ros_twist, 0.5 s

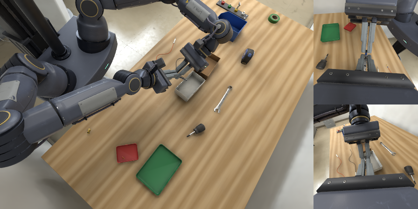R 515 79 191, 44 74 -51, 84 -53 -5, 4. L 525 97 166, -38 -66 -65, -87 50 0, 9. Camera 593 -285 772, -12 35 -93, 89 45 5

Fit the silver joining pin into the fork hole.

right_twist: {linear: {x: -0.001, y: -0.002, z: -0.001}, angular: {x: 0.00, y: 0.01, z: 0.00}}
right_gripper: {position: 0.019}
left_twist: {linear: {x: 0.000, y: 0.000, z: 0.000}, angular: {x: 0.00, y: 0.00, z: 0.00}}
left_gripper: {position: 0.000}
